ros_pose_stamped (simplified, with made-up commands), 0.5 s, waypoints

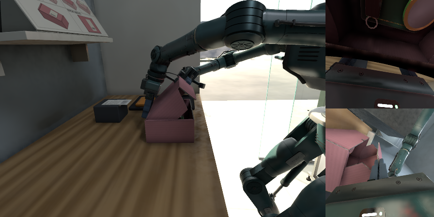R 484 -74 152, -4 100 0, -67 -3 75, 2. L 638 15 71, 31 1 -95, -4 100 0, 100. Base. Camera 481 685 303, 14 -94 -32, -99 -13 -5
right_pose: {position: {x: 0.4839, y: -0.0742, z: 0.1523}, orientation: {x: -0.267, y: 0.656, z: 0.665, w: 0.238}}
right_gripper: {position: 0.0018}
left_pose: {position: {x: 0.6384, y: 0.0151, z: 0.0710}, orientation: {x: -0.020, y: 0.987, z: 0.003, w: 0.159}}
left_gripper: {position: 0.1001}
base: {forward: 0.0000, left: 0.0000, turn_left: 0.000}

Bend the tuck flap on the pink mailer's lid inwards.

right_pose: {position: {x: 0.4935, y: -0.0732, z: 0.1438}, orientation: {x: -0.352, y: 0.616, z: 0.623, w: 0.328}}
right_gripper: {position: 0.0000}
left_pose: {position: {x: 0.6383, y: 0.0150, z: 0.0705}, orientation: {x: -0.020, y: 0.987, z: 0.004, w: 0.161}}
base: {forward: -0.0002, left: 0.0000, turn_left: 0.000}
